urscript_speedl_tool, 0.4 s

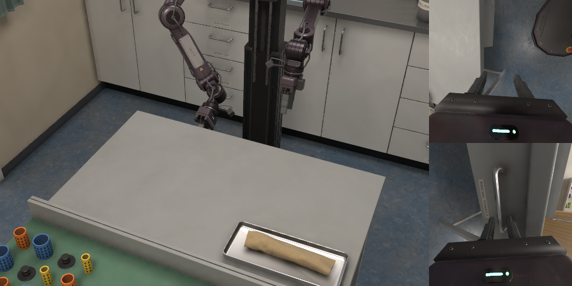R -81 1307 1665, -35 54 -76, -23 -84 -49, 26. L 242 1133 1631, -13 95 -28, 39 31 87, 61. Base. Camera 2069, -1 62 78, 100 1 0

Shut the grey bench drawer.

speedl(in_tool([-0.009, -0.005, -0.087, 0.08, 0.00, 0.00]), a=5) # right
rq_move(174) # right
speedl(in_tool([0.000, 0.000, 0.000, 0.00, 0.00, 0.00]), a=5) # left
rq_move(114) # left
set_base([0.000, 0.000, 0.000])
